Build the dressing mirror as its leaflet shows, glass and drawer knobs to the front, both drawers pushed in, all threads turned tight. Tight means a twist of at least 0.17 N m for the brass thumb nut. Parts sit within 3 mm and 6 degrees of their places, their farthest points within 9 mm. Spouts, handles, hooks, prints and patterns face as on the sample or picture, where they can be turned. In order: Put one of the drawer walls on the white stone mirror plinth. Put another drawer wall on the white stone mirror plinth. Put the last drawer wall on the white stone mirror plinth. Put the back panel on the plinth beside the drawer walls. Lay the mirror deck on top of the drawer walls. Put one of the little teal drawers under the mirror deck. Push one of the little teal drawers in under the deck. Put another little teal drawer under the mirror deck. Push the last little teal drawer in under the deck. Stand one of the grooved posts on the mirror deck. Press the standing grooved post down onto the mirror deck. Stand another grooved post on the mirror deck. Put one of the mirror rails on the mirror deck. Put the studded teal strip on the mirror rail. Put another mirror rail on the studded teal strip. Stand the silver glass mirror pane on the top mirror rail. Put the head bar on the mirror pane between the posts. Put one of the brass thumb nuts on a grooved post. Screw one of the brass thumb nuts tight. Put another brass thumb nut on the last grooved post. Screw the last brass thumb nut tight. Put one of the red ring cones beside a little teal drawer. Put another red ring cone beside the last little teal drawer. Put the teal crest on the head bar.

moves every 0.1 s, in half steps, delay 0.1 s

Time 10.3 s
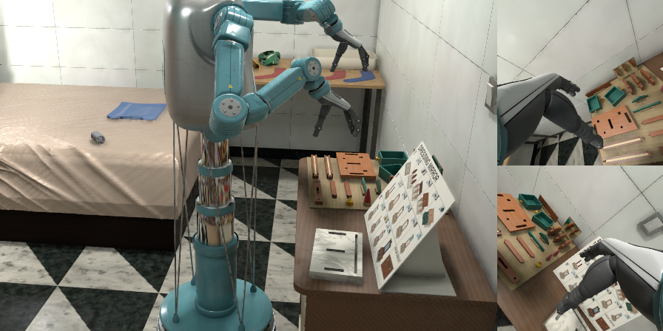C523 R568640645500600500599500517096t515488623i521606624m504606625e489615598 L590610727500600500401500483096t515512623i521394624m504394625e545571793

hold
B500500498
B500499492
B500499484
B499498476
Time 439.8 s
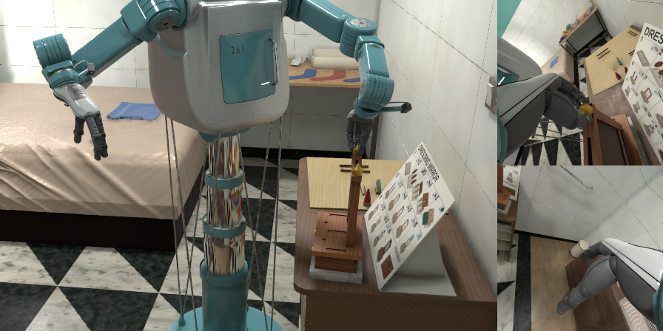C523 R413615541500600501565501424096t515488623i521606624m504606625e382595621 L577637603499600504527504404021t515472625i524436626m506437625e578570643

L502500500500418500500t501503500i500497500m500497500
L500500500500416500500t500503500i500495500m500495500e541506540
L500500502500416500500
L502500502500416500500
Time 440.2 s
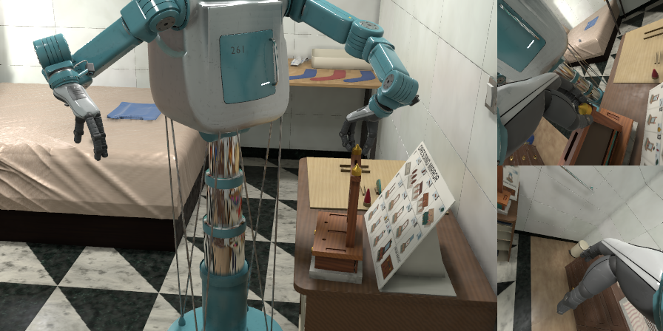C523 R413615541500600501565501424096t515488623i521606624m504606625e382595621 L577637603498600502577503436028t516475624i524432626m506432626e584572648

L500500502500416500500
L500500502500414500500e552510581
L500500502500414500500i500501500
L500500502500416500500
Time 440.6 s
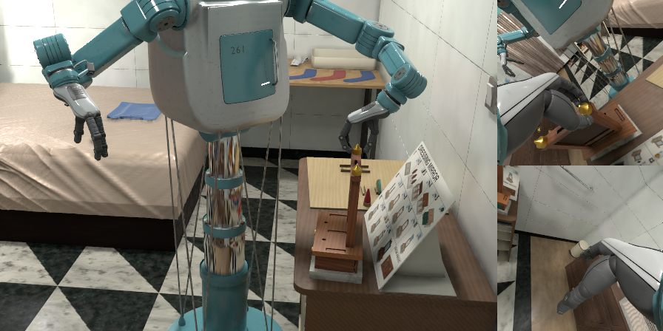C523 R413615541500600501565500424096t515488623i521606624m504606625e382595621 L577637603497600501600503494030t515476624i524430626m506431626e595575663

L498500502498416500500
L500500502498418500500e530498582
L500500502498422502500
L498500500500428500500
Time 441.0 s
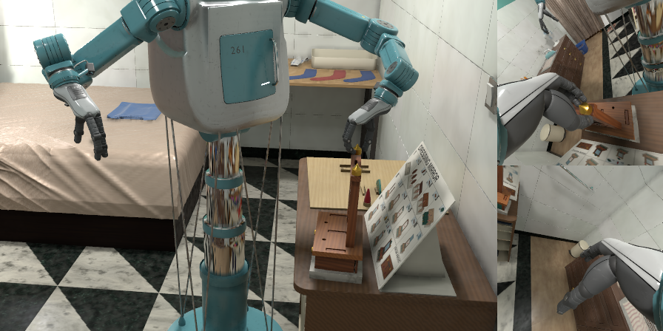C523 R413615541500600501565500424096t515488623i521606624m504606625e382595621 L577637604498600498582503557030t515476624i524431626m506431626e603575685

L498500500500436500500
L500500500500444500500
L500502500500448502500
L498500500498450500500
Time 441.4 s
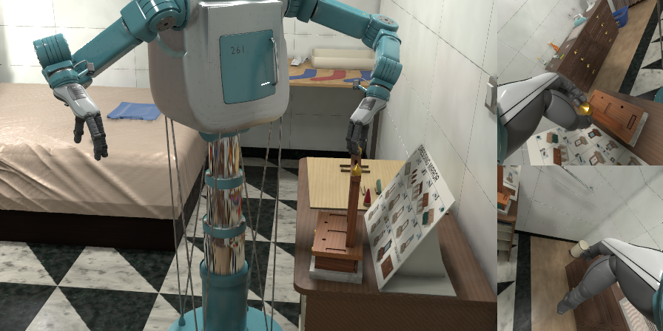C523 R413615541500600501565501424096t515488623i521606624m504606625e382595621 L577637604499600498554502584030t515476624i524431626m506431626e605574691

L498500500500452500500
L500500500500452500500
L500500500500452500500
L500500500500448500500
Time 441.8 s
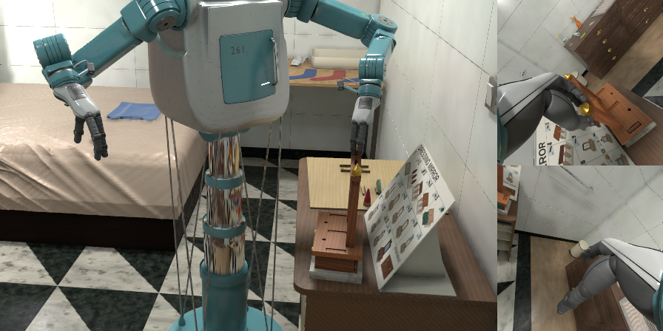C523 R413615541500600501565501424096t515488623i521606624m504606625e382595621 L577637604500600497522503598030t515476624i524431626m506431626e605575695

L500500500498444500500
L500500498498452500500
L500500498500466500500
L500500500500482500500
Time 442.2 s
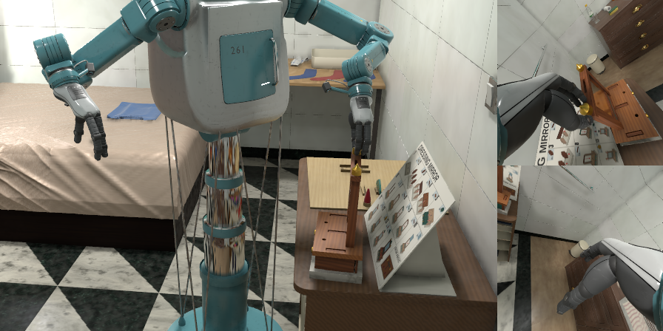C523 R413615541500600501565501424096t515488623i521606624m504606625e382595621 L577637604501600497484503599030t515476624i524431626m506431626e602582696

L500500500
hold
hold
L502500500500502500500t500495500i500507500m500506500
L502500498
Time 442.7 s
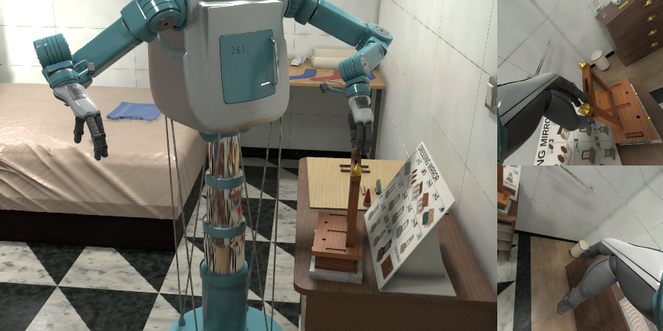C523 R413615541500600501565501424096t515488623i521606624m504606625e382595621 L577637604501600497481503598030t515476624i524431626m506431626e602582696

L502500500500504500500t500495500i500507499m500506500e503490497
Lt500499499i500503499m500501499
L502500500500504500500t500495499i499504499m500501499
L500502500500506500500t500491497i499506498m500503498
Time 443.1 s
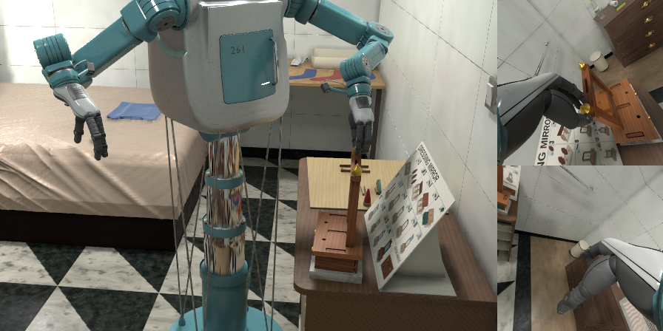C523 R413615541500600501565501424096t515488623i521606624m504606625e382595621 L577637604501600497484503599021t515473625i524437626m506437625e603581696

L500500500500514500500t501489497i499507498
L500500500500526500500m500503499
L500502500500540500500t501490498i499507498m500503499
L498502502502552500500
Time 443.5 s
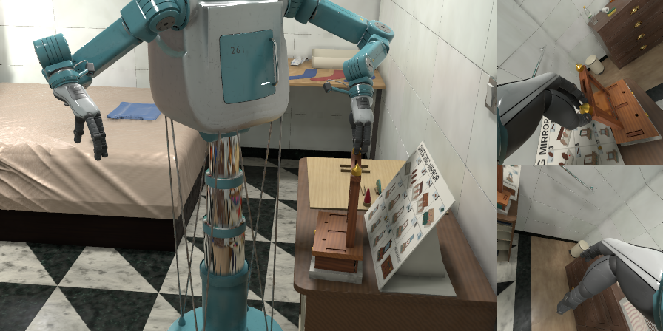C523 R413615541500600501565501424096t515488623i521606624m504606625e382595621 L577637604500600497498503600018t515471624i524437626m506439624e604578696

L500502502502554500500
L500502502500552500500
L500500500500548500500
L498502500500546500500
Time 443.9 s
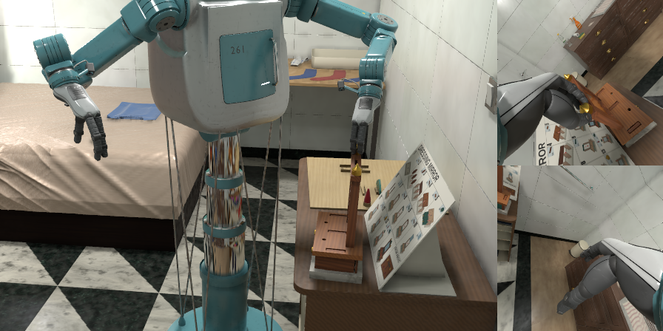C523 R413615541500600501565501424096t515488623i521606624m504606625e382595621 L577638604499600497531503595018t515470624i524437626m506439624e605573695

L498502502500548500500
L498500502500550502500
L498500502500554502500
L498502500500560500500
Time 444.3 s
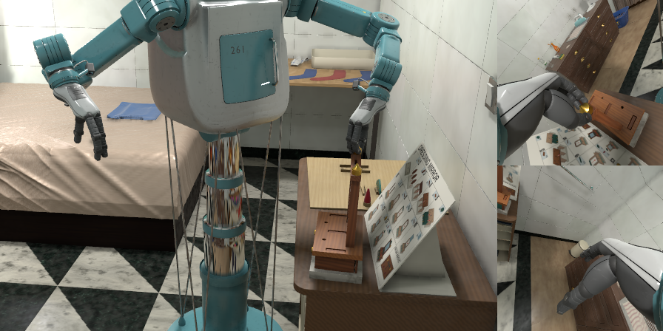C523 R413615541500600501565501424096t515488623i521606624m504606625e382595621 L577638604498600498565503576018t515470624i524437626m506438624e605573689

L498502500500568500500
L500500500500574500500t502492498m500502499
L500500500500580500500t502493498e476500425
L500500500500584500500t502494499m500501500
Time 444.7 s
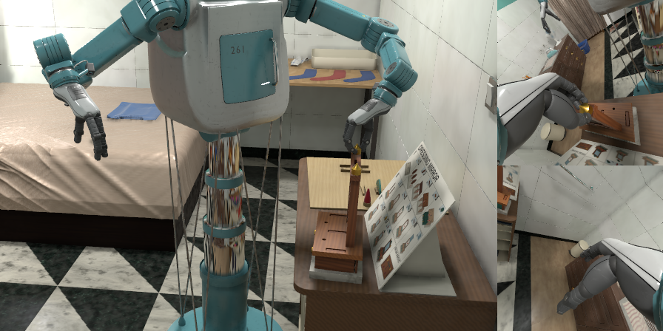C523 R413615541500600501565501424096t515488623i521606624m504606625e382595621 L576638604496600499594504534018t515471624i524437626m506438624e601575676

L500500500500586498500
L500502500500584498500i499506499
L500502500502584498500
L500502502502584500500t501492498i499506498m500502499e448484421
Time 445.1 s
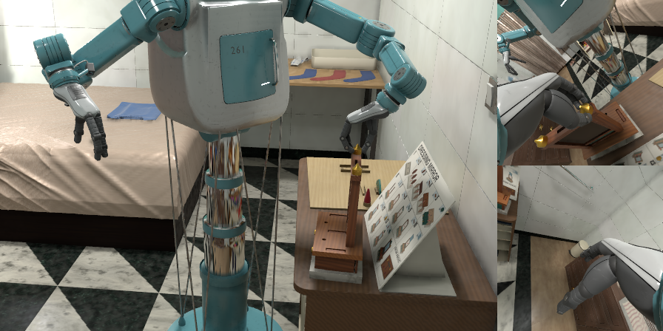C523 R413615541500600501565501424096t515488623i521606624m504606625e382595621 L576638603496600500598504481018t515471624i524437626m506438624e595574662

L500500500502584500500t502491497i498507497
L502500500500584500500t502490497m500503499
L500500500500586500500
L500500500500584500500
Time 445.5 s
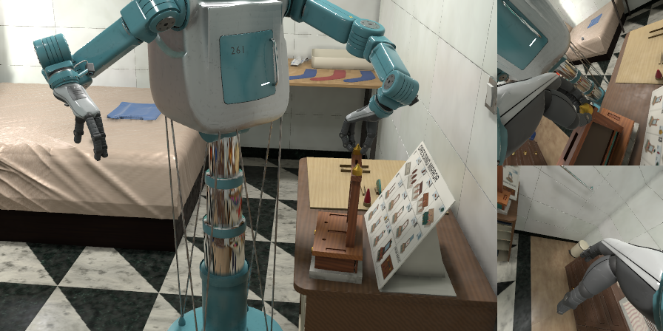C523 R413615541500600501565501424096t515488623i521606624m504606625e382595621 L576638604497600503563504423018t516471624i524437625m506439624e581571645

L498500500500580500500m500502500
L498500500500574500500e489484486
L500500500500556500500
L500500500500536500500
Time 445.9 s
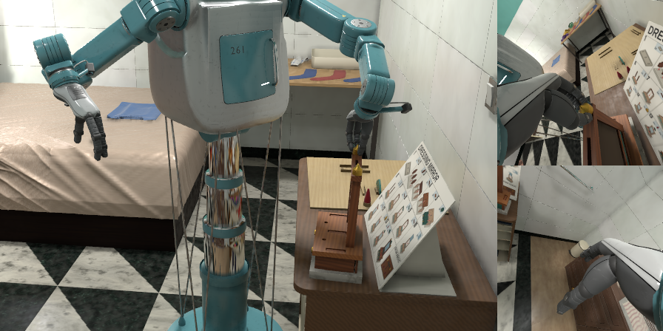C523 R413615541500600501565501424096t515488623i521606624m504606625e382595621 L576638604499600504517504402018t516471624i524437625m506439624e578570642

L500500500500518500500
hold
Lt500490498m500502499
hold
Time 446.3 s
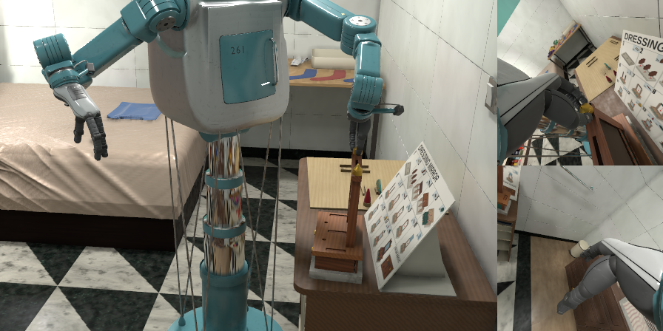C523 R413615541500600501565501424096t515488623i521606624m504606625e382595621 L576638604500600504500504400018t516471624i524437625m506439624e578568642

L500500500500498500500t500493498i500506499
L500500500500488500500t500498500i500502500m500501500
L502500500500476498500t500501500i500499500m500499500
L504498499500454498500t500501500
L506498499500432500500t501502500i499498500m500498500
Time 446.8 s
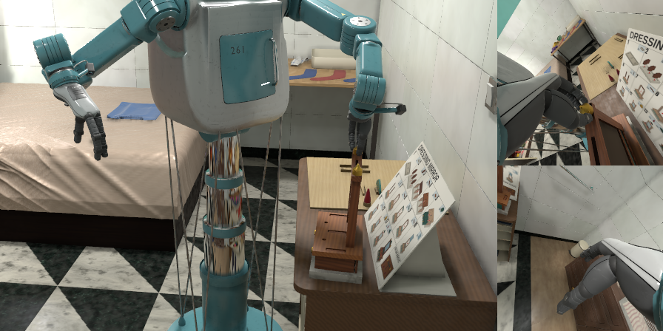C523 R413615541500600501565501424096t515488623i521606624m504606625e382595621 L576638604500600504509504400020t516472624i524437626m506439625e578569642

L504500499500420500500t501502500i500497500m500497500
L502500502500418500500t501503500i500496500m500496500e531506528
L502500502498416500500t500501500
L502500502498416500500m500499500
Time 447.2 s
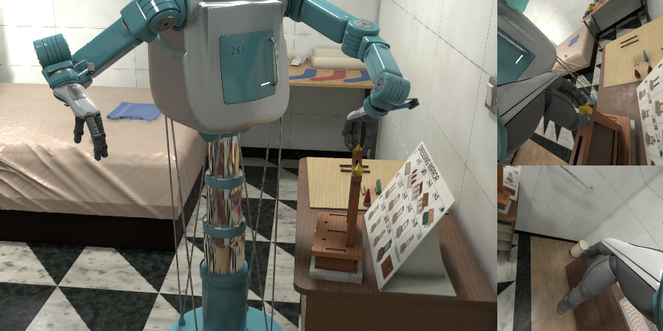C523 R413615541500600501565501424096t515488623i521606624m504606625e382595621 L577637603498600504559504419026t516475624i524433626m506435625e581571645

L500500502500416500500
L500500502500414500500e555508574
L500500500500414500500
L500500502500416500500
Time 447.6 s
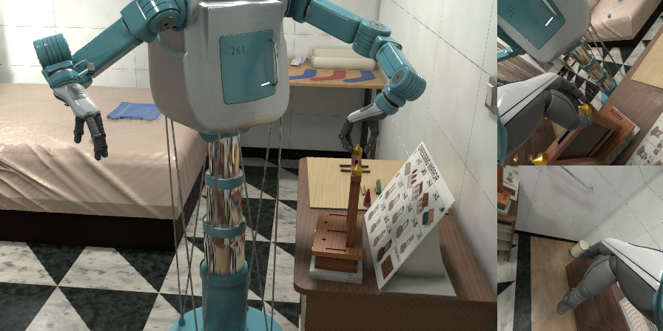C523 R413615541500600501565501424096t515488623i521606624m504606625e382595621 L577637604497600501597503477027t516475624i524432626m506434625e595573663

L500500502498416500500i500499500m500498500
L500500502498416500500e537502588
L500500502498418500500
L498500502500420500500
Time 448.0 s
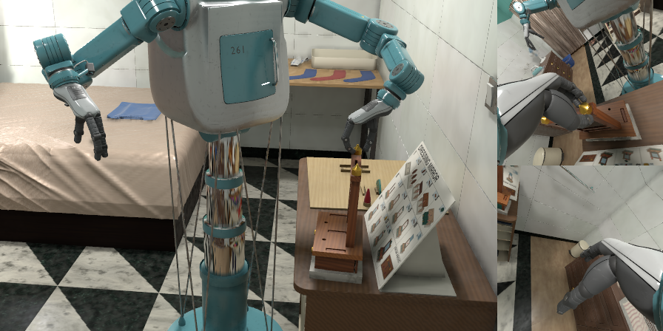C523 R413615541500600501565500424096t515488623i521606624m504606625e382595621 L577637604498600499595502530029t516475624i524431626m506432625e601575676

L498500500500428502500t499500500
L498500500498436502500e514484544
L500502500498444500500m500499501
L500500500500448500500
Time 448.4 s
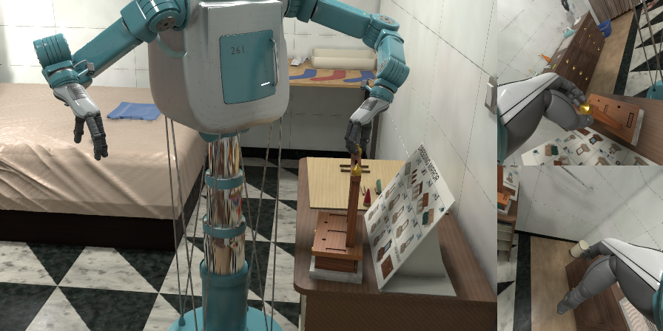C523 R413615541500600501565500424096t515488623i521606624m504606625e382595621 L577637604498600498567503575029t516475624i524431626m506432625e605573689

L498500500500452500500m500499500
L498500500500454500500
L500500500500456500500t500501500
L500500500500454500500
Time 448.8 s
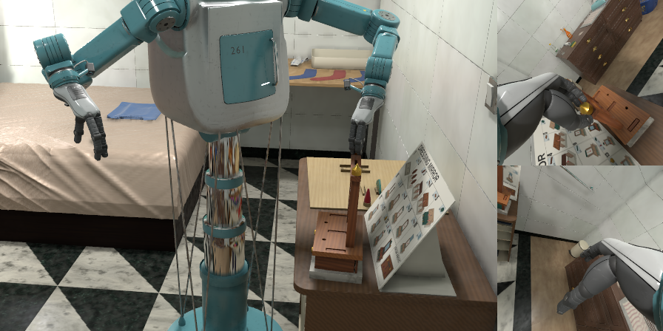C523 R413615541500600501565501424096t515488623i521606624m504606625e382595621 L577637604500600497533503595030t516475624i524431626m506431625e606571694

L500500500500448500500
L500500500500446500500
L500500498498454500500
L500500498498466500500
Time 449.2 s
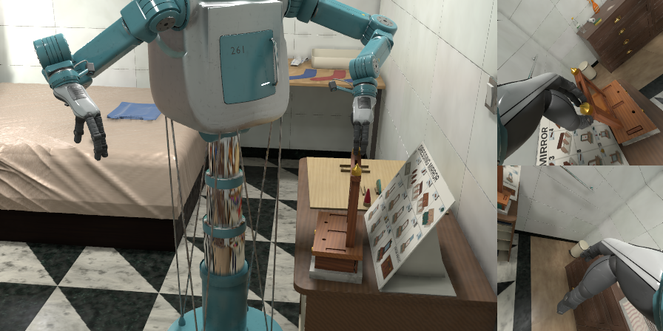C523 R413615541500600501565501424096t515488623i521606624m504606625e382595621 L577637604500600497497503600030t516476624i524431626m506431625e604577696

L500500500500482500500
hold
L500500500
hold
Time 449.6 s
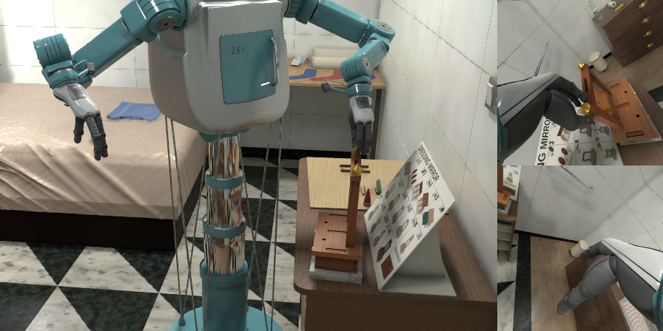C523 R413615541500600501565501424096t515488623i521606624m504606625e382595621 L577637604501600497485503599030t516476624i524431626m506431625e604579695

Lt500497500i500504500m500502500
L502500500500502500500t500495500i500506500m500504500
L502502498i500506500m500504500
L502502498500502500500t499495500i500506499m500504500
L500502498500504500500t499500500i500502499m500505500
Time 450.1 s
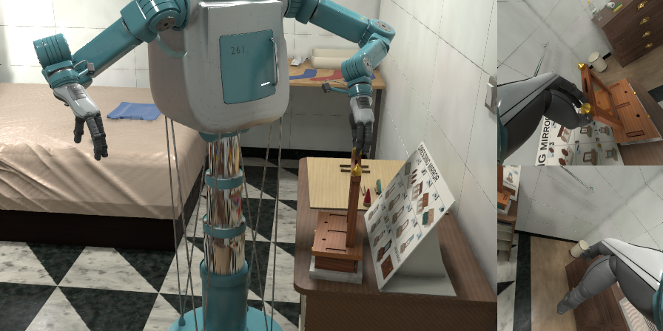C523 R413615541500600501565501424096t515488623i521606624m504606625e382595621 L577637603501600497486503599022t515472625i524436626m506435625e604579695

L500500500500506500500
L500500500500506500500t500496499i499503500m500500499
L500500500500514500500t501491498i499505499m500500499
L500500500500524500500t501487497i499507499m500502499
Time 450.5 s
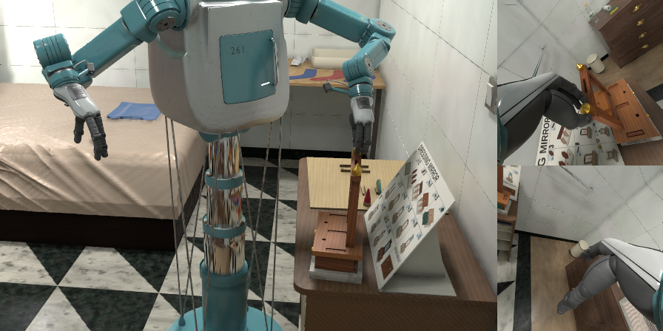C523 R413615541500600501565501424096t515488623i521606624m504606625e382595621 L577637603500600497493503600020t515472624i524437626m506438624e604578695

L500500502500538500500i499507498
L498500502500550500500i499508498m500503499
L500500500500552500500i499509497
L500500500500548500500
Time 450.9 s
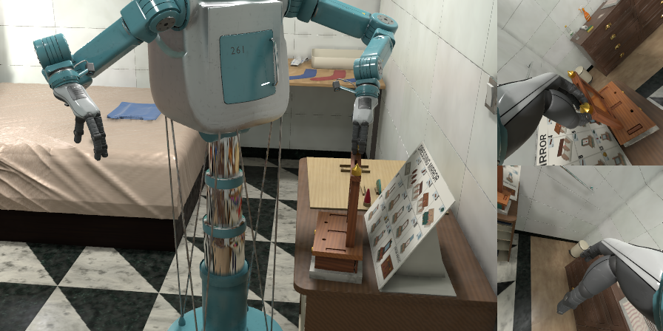C523 R413615541500600501565501424096t515488623i521606624m504606625e382595621 L577637604500600497520503598018t515470624i524436626m506438624e605574695

L498500500500544500500
L498500502500544500500
L500500502500544500500
L500500502500546500500
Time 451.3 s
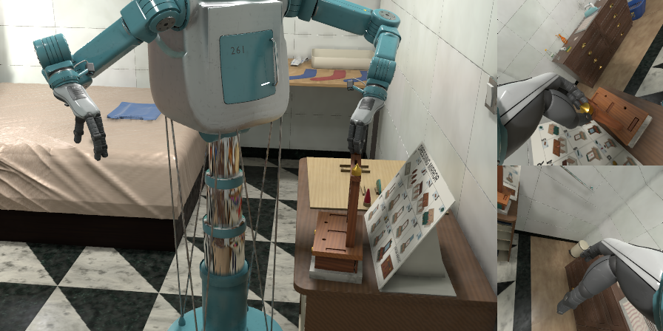C523 R413615541500600501565501424096t515488623i521606624m504606625e382595621 L577638604499600497554503584018t515470624i524437626m506438624e606570691

L498500502502550500500
L496500501502556500500e492504461
L498500500500562502500
L500500500500564502500
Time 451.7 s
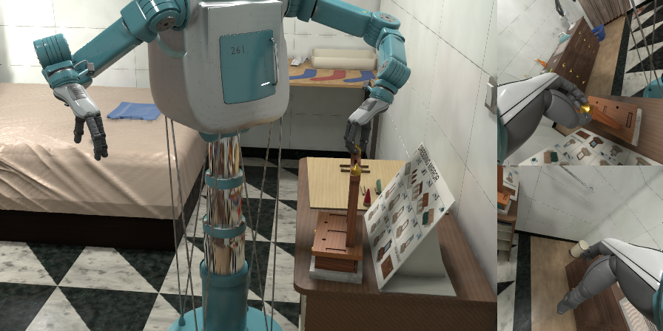C523 R413615541500600501565501424096t515488623i521606624m504606625e382595621 L577638604498600499579503561018t515470624i524437626m506438624e605572686

L500500500500550500500
L500500500500534498500
L500498502500518500500
L500498502500506500500
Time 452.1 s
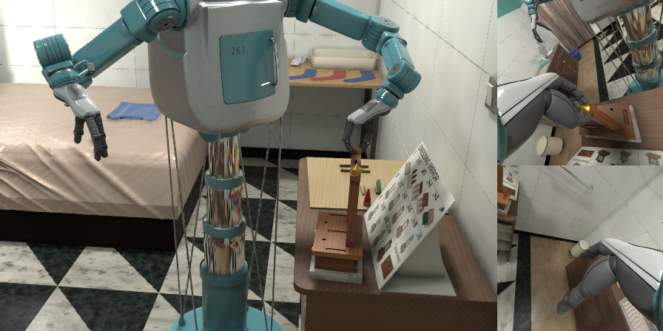C523 R413615541500600501565501424096t515488623i521606624m504606625e382595621 L577638604497600499594503533018t515470624i524437626m506438624e602573677

Lt503489497
hold
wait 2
L500500502500502500500t502486496i498510497m500504498
Lt503477492i497515495m499509496
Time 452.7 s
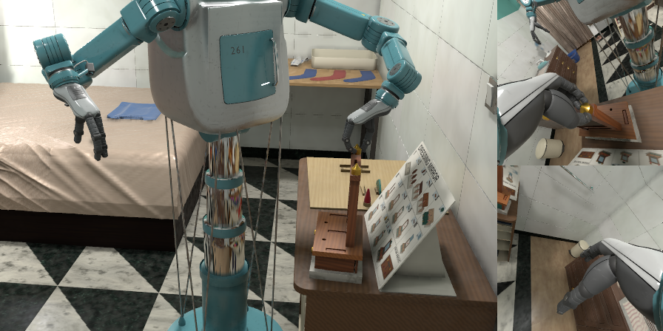C523 R413615541500600501565501424096t515488623i521606624m504606625e382595621 L577638604497600499595503531017t515470624i524437626m506439624e602573677

L500500500500508500500t504470488i497518493m499512495
L500500500500514500500
L500498500500518500500t504473490i497518494m500509496
L498498502500522500500t503479493i497515495m500506498
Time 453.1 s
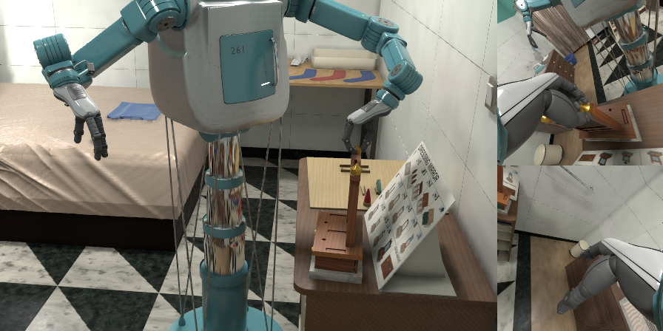C523 R413615541500600501565501424096t515488623i521606624m504606625e382595621 L577638604497600499597503525015t515469624i525437626m506440624e601574675

L500500502500524500500
L500500500500524500500
L498500500500524500500t503479493
L498500500500524500500
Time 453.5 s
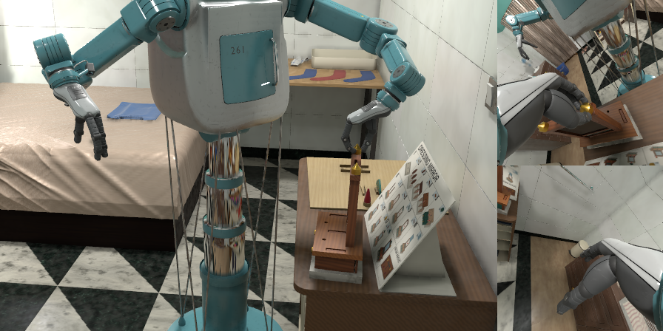C523 R413615541500600501565501424096t515488623i521606624m504606625e382595621 L576638604497600500600503508016t515469624i524437626m506440624e599574671

L500500502502524500500e488494474
L500500502502524500500t503477492i497516495m500507497
L500500500500524500500t503474490i497517494m500509496
L500500500500524500500t503471488i497519493m500510495
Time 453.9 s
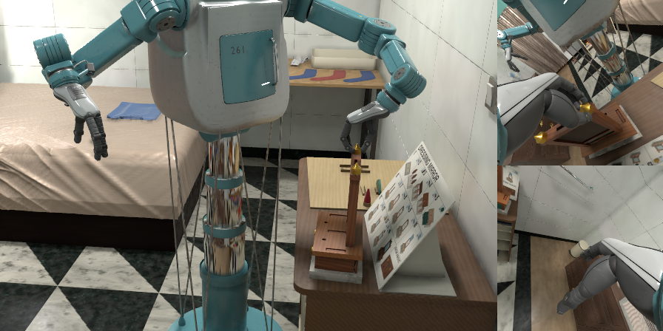C523 R413615541500600501565501424096t515488623i521606624m504606625e382595621 L576638604496600501599504490016t516469624i524437626m506440624e597573665

L500500500500524500500
L500498502500526500500t503472489m499509496
L498498502500526500500
L500500500500524500500
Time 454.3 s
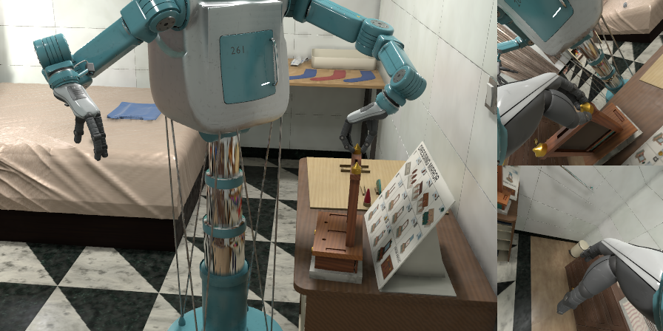C523 R413615541500600501565501424096t515488623i521606624m504606625e382595621 L576638604496600501596504472015t516469624i525437626m506441624e594573660

L500500500500524500500t503473490m500507497
L498500500500524500500
L500500502500524498500t503475490i496518493
L500500502500522498500
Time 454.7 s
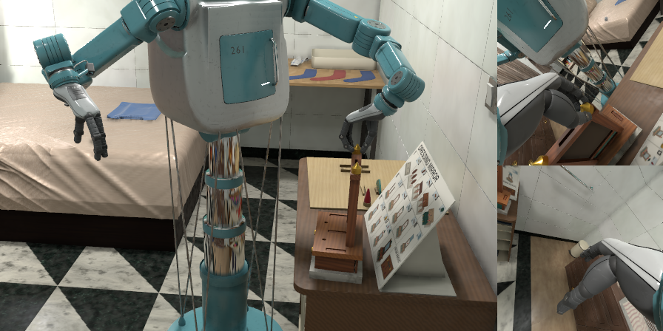C523 R413615541500600501565501424096t515488623i521606624m504606625e382595621 L576638604497600502590504456015t516469624i525437626m506441623e590573656

L500498502500518500500
L500498500500512500500
L500500500502508500500
L500500500500508500500e496490491
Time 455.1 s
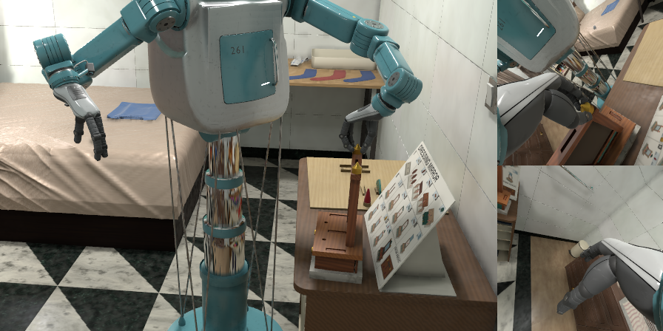C523 R413615541500600501565501424096t515488623i521606624m504606625e382595621 L576638604497600502584504446015t517469624i525437626m506442623e588572652

L500498502500510500500e496490493
L500498502500510500500
L500500500500514500500t501474490m500506497
L500500500500520500500
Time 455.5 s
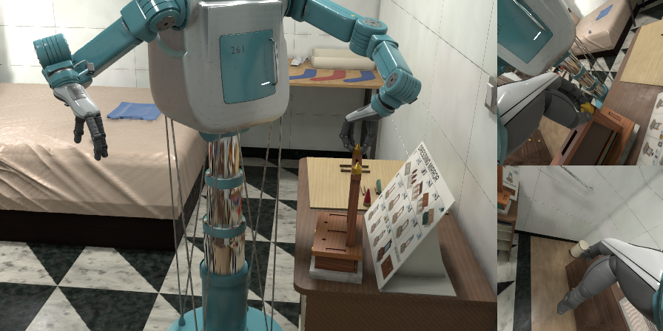C523 R413615541500600501565501424096t515488623i521606624m504606625e382595621 L576638604497600502580504441015t517469624i525437626m506442623e587571651

L498498500500524500500
L500498502500524500500
L500500502500518500500
L500500502502512500500
